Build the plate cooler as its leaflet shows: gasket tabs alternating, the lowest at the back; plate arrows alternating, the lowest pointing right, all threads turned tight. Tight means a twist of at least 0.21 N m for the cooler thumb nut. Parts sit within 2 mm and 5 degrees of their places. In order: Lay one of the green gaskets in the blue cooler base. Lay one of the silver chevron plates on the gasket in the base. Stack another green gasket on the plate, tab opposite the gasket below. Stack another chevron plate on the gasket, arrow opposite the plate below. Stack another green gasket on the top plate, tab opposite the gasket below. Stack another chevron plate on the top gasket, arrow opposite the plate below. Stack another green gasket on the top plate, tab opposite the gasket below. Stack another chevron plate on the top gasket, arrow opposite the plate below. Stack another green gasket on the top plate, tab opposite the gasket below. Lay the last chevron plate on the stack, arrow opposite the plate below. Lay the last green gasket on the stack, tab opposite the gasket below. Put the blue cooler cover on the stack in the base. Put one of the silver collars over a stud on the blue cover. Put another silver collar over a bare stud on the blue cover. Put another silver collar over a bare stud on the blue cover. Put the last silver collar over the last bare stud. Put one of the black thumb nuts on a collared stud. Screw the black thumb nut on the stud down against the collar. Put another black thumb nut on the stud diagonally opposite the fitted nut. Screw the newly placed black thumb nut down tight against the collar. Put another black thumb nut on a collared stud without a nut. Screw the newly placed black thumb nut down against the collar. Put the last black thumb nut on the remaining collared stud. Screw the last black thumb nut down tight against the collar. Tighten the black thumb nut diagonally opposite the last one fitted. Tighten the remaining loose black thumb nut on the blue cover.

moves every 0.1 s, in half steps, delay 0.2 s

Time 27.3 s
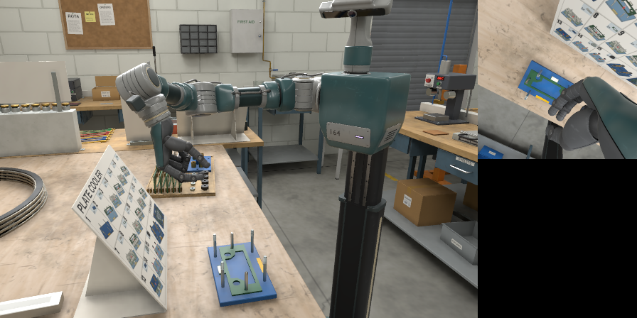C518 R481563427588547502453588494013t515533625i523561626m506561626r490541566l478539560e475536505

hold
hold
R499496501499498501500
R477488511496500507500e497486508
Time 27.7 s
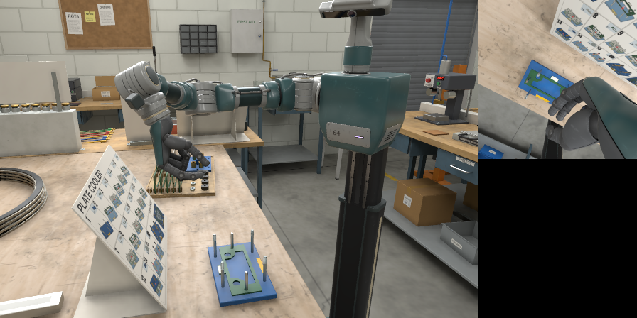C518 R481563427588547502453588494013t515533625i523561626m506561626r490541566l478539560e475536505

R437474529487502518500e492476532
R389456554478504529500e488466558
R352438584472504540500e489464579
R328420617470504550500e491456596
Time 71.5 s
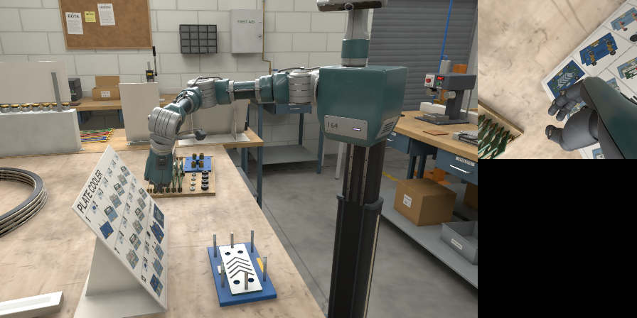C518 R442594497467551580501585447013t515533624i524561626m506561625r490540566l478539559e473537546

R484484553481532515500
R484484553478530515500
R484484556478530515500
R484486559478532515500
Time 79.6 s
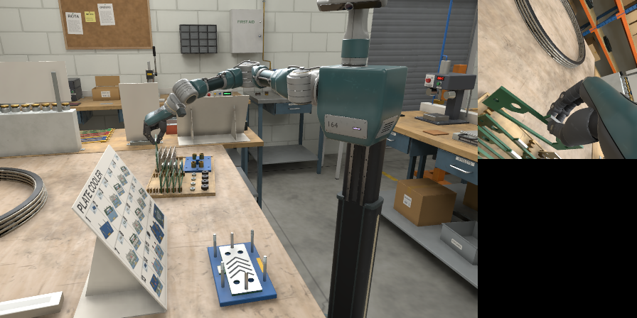C518 R426584558487593533403494476000t515540624i524554625m506554625r490542556l478542551e514527606

R529500434524472502500
R529500434524472502500
R530498433525470504500
R533498433525470504500
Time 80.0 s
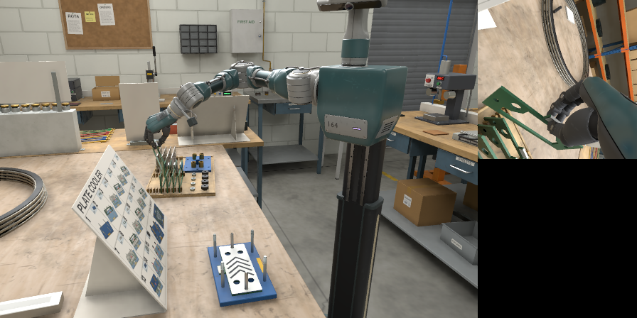C518 R430584545477586546410499456000t515540624i524554625m506554625r490542556l478542551e508527602

R535498435525472504500
R536498433525472501500
R536500433525470501500
R539500433525470504500
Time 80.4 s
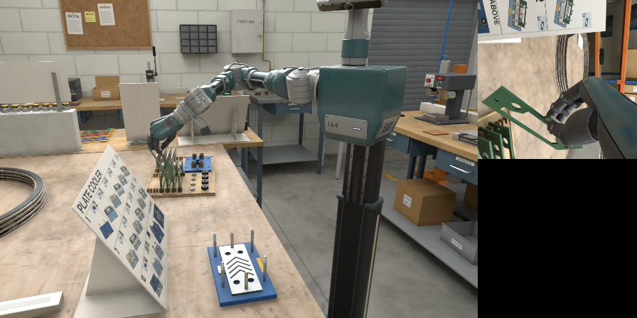C518 R435583531464576554422507438000t515540624i524554625m506554625r490542556l478542551e501528596

R540500435525472504500
R540498435525472504500
R542500436525472501500
R543500435524470502500e463514449
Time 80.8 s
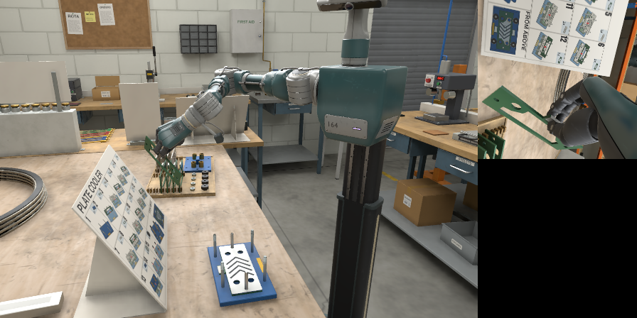C518 R442583518451565558436519426000t515540624i524554625m506554625r490542556l478542551e492532588

R545500436525470504500e464508444
R545500436525470504500e465510439
R546502438527472502500
R547504439525472501500
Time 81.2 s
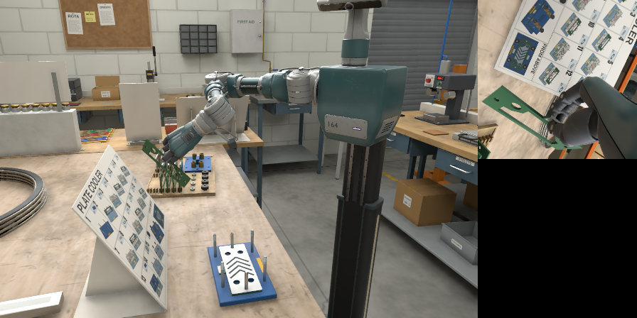C518 R450583504438554557452532418000t515540624i524554625m506554625r490542556l478542551e484535576

R547504439524472502500
R547504439525470504500
R549504441525470504500
R549506441524472502500
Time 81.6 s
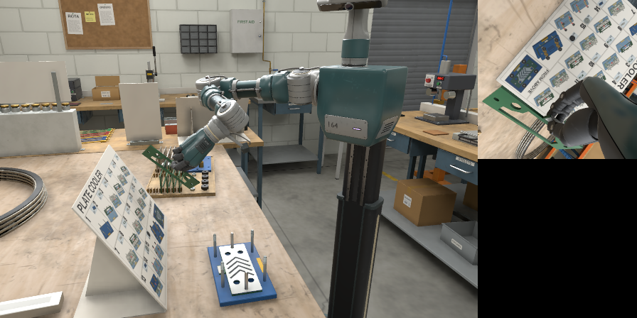C518 R458583491426543552469547417000t515540624i524554625m506554625r490542556l478542551e477538562

R550508442524472502500
R551508444525470504500e488506426
R550508445525470504500e493502425
R550510445524472502500e495500425
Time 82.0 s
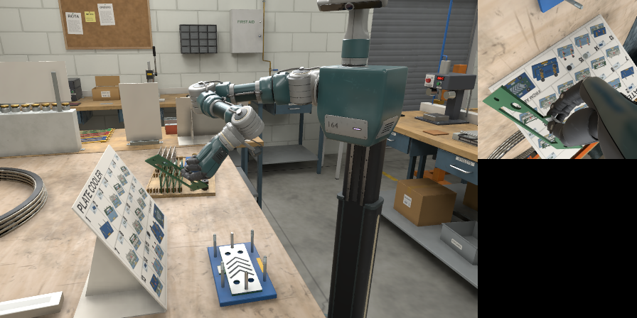C518 R467584478415533542485561422000t515540624i524554625m506554625r490542556l478542551e473542546

R551512446525472501500e500506426
R551512449525470501500
R553514451524470502500
R553516451525470504500
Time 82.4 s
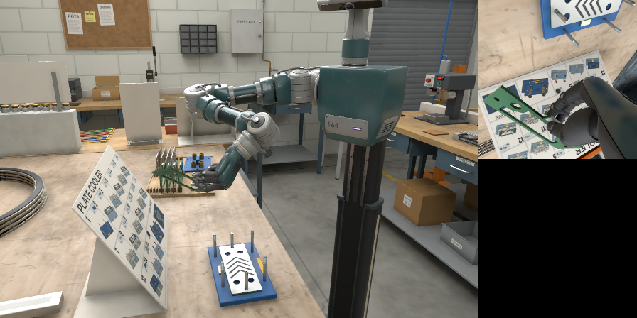C518 R476586466407524528499574433000t515540624i524554625m506554625r490542556l478542551e472542530

R553518451525470504500
R551518452524470502500
R551520455524472502500
R552522456524472502500
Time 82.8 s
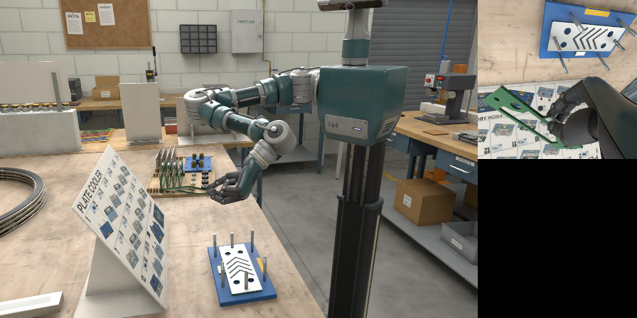C518 R486589455402519511511585449000t515540624i524554625m506554625r490542556l478542551e474544515

R554524458524470502500
R552526459524470502500e523500443
R552528462525470504500
R551530463525470504500
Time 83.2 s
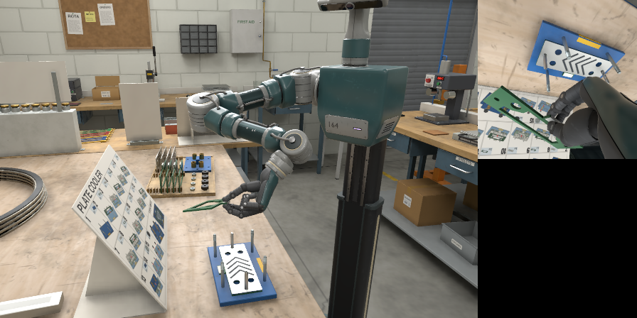C518 R496594445402517494518593467000t515540624i524554625m506554625r490542556l478542551e478546502

R551532463525470501500
R548532466523472501500
R545534472521476502500
R530532483516484502500
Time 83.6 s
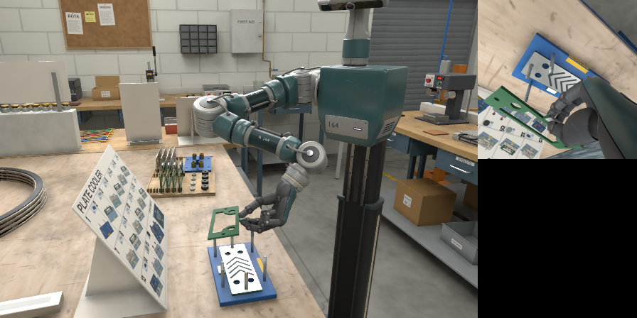C518 R506600437404518476521597489000t515540624i524554625m506554625r490542556l478542551e484547490

R516528491508492500500
R506516497
hold
R503500500
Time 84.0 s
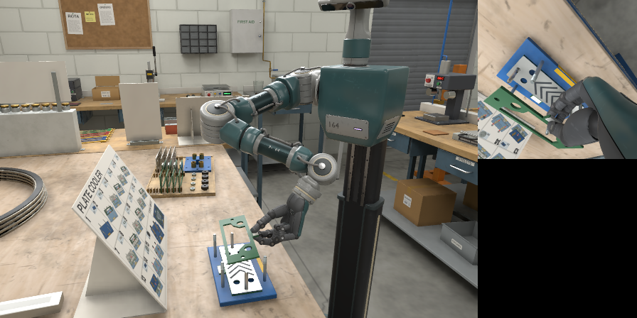C518 R512607432408520467520598503000t515540624i524554625m506554625r490542556l478542551e489549484

hold
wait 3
R503498503
hold
hold
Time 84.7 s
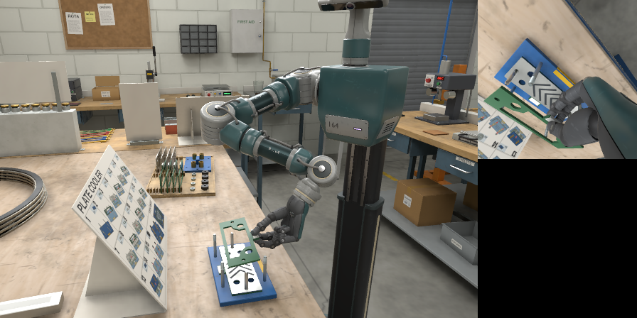C518 R513608432408520467520598503000t515540624i524554625m506554625r490542556l478542551e489550484

hold
R504524504498494504500
R505544509498490510500
R507536510
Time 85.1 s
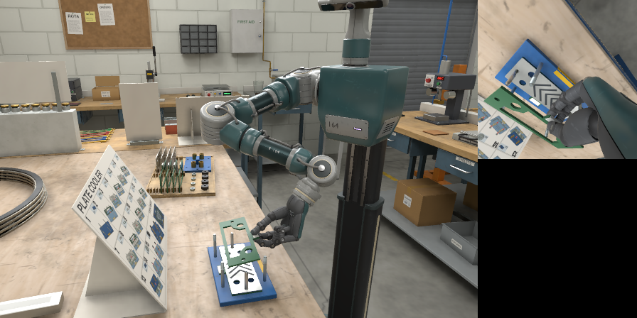C518 R513608432408520467520598503000t515540624i524554625m506554625r490542556l478542551e489550484

hold
hold
hold
R501504499
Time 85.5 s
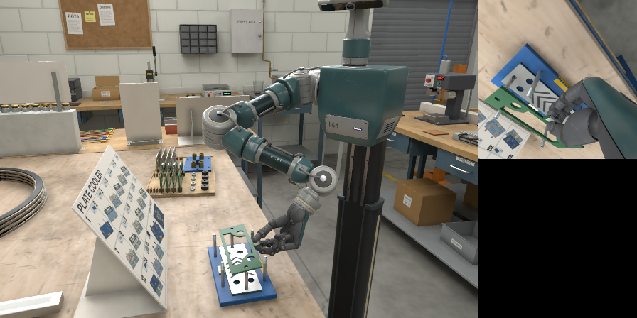C518 R513614433409516463516599503000t515540624i524554625m506554625r490542556l478542551e490553484

R501508499
R501510499
R503508500
R503508500
R503508500
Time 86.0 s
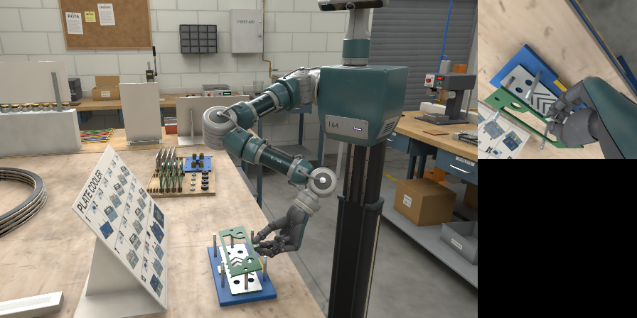C518 R513615433409516463516599503000t515540624i524554625m506554625r490542556l478542551e490554484

R503506500
R503508500
R503512500
R503518500
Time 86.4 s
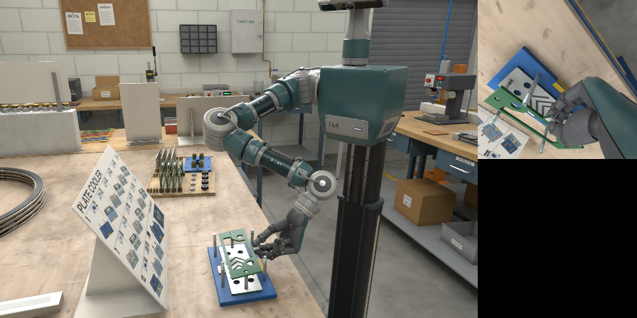C518 R513617433409516463516599503000t515540624i524554625m506554625r490542556l478542551e490555484

R500520500
R501520501
R501512501
hold
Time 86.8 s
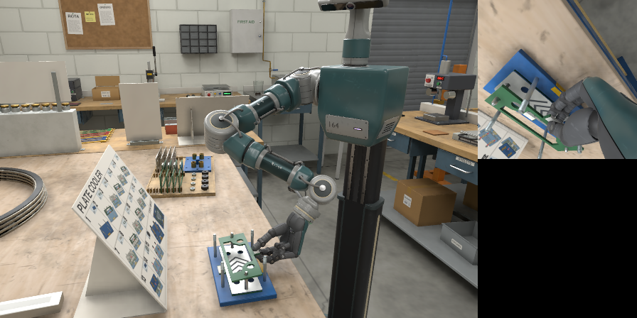C518 R513621433409516463516599503000t515540624i524554625m506554625r490542556l478542551e491557484

R501498499
Rt502515494r500501499
hold
hold
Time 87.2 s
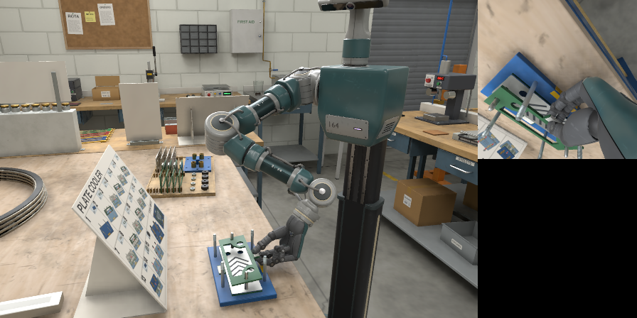C518 R513622434409516463516599503000t515540624i524554625m506554625r490542556l478542551e491557484

R501498499t501508497i499496498m500496498
R503496500t499500500i500499500m500499500r500499500
R513496502t500499500i500501500m500501500
R523496504t500499500i500502500m500502500
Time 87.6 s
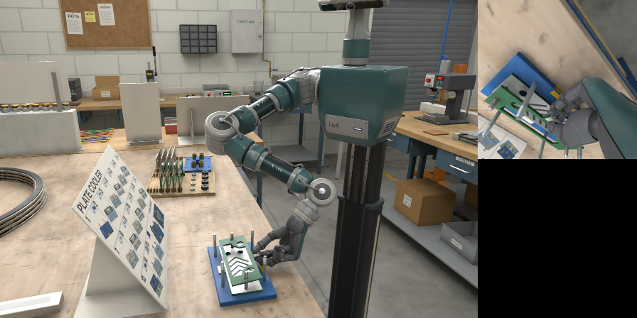C518 R513622433409516463516599503000t516539624i524554625m506554625r490543556l478542551e491557484

R537492507t500499500i500502500m500503500
R541482508t500498500i500503500m500503500
R534454507t500496500i500505500m500505500r500498502l500500502
R520428506r500499506l500499503
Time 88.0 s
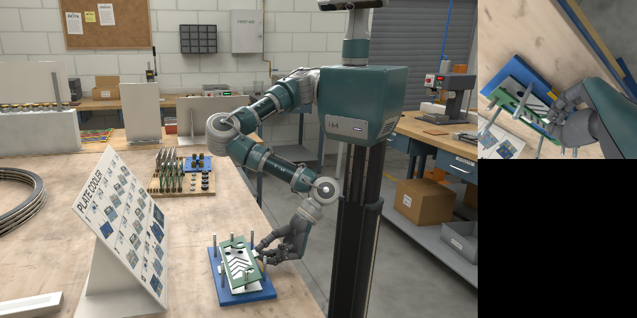C518 R516621434409516463516599503003t515537624i524556625m507556625r490542556l478542551e493558483

R507424504499502501500r500499505l501497504e490460493
R494436508496504501500r500500504l501498505
R470446517490512501500t500499500l500500503
R447450531482522501500r500500502l500500503e461440531
